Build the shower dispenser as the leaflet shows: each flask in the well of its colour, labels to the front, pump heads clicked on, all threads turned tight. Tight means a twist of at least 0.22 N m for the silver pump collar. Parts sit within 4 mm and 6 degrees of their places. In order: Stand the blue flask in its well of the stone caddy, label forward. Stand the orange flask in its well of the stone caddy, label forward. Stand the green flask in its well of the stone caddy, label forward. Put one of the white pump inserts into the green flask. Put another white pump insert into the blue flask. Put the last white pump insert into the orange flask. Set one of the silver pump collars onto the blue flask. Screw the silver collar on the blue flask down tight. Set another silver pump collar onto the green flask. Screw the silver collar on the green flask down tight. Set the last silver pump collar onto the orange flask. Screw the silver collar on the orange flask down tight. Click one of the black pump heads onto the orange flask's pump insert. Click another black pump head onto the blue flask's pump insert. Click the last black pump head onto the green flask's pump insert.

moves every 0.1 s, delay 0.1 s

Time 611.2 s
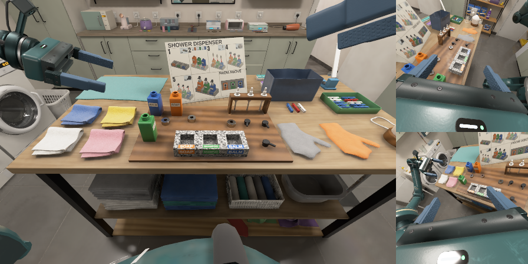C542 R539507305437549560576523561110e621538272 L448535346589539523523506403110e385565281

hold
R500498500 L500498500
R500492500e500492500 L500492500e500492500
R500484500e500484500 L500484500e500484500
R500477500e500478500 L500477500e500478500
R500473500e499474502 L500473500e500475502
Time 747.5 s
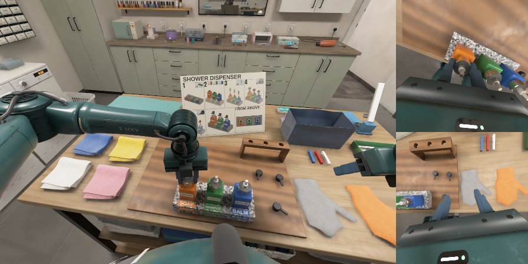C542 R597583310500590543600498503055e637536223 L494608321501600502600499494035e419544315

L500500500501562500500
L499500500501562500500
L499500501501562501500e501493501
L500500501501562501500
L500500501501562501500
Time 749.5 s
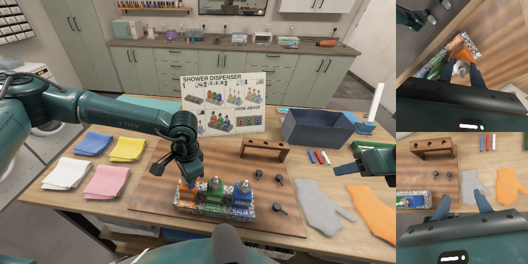C542 R597584310500590543600498503055e637536223 L494609321501600502451498587035e421535316

hold
L500500500500500500511
L500500500500499500500
L500500500500495500500
L500500500500476500500
L500500500500456500500
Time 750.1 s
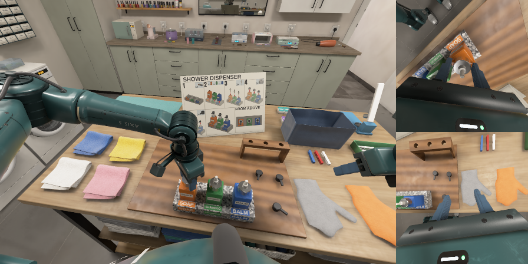C542 R597584310500590543600498503055e637536223 L494609321501600503446498584046e421535316

L500500500500445499500
L500500500500443499500
L500500500500443499500e501502500
L500500500499443500500
L500500500499444499500
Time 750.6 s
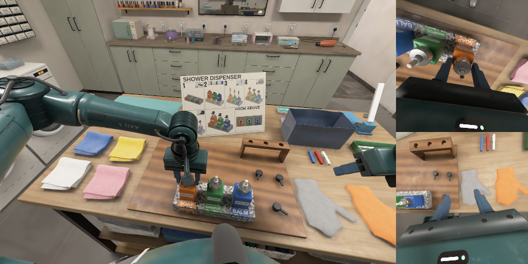C542 R597584310500590543600498503055e637536223 L494608321500600503400501491046e421537315

L500500500500444499500
L500500500500443500500
L500500500500443500500
L500500500500443499500e500501500
Re500500500 L500500500500443499500
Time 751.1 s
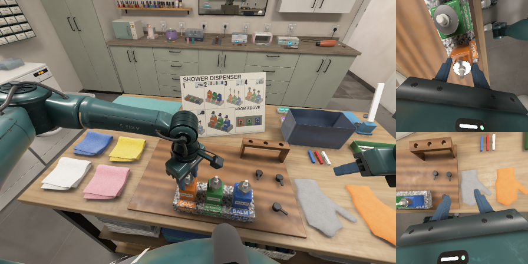C542 R597583310500590543600498503055e637536223 L494609321500600503447502415046e420539315

L500500500499443499500
L500500500500443499500
L500501500500443499500
L500499500500444499500
L500500500499444500500
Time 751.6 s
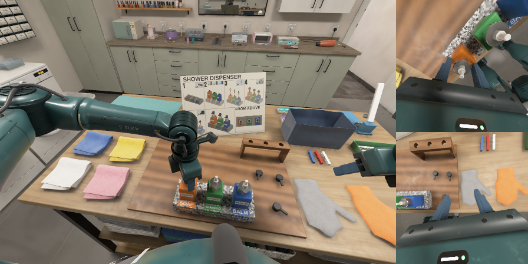C542 R597584310500590543600498503055e637536223 L494609321501600503545502411046e420540315

L500500500499443500500
L500500500500443499500
L500500500500443499500
L500500500500443499500
L500500500499447500500
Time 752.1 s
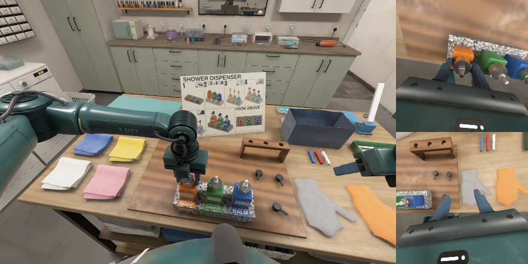C542 R597584310500590543600498503055e637536223 L494608321501600502600499493046e419544314

L500500500499466500500
L500500500500487500500
hold
hold
L500500500500500500480
